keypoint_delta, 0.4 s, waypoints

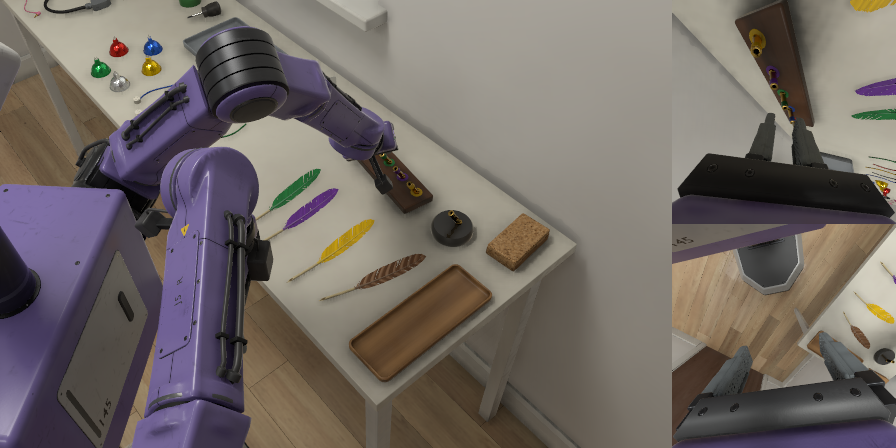R -141 661 441, 0 100 0, 10 0 99, 94. L 45 862 935, 19 75 63, -97 26 -1, 26. Camera 965, -3 76 65, 100 4 0

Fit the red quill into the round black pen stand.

R500500500 L532510514455489506442476542
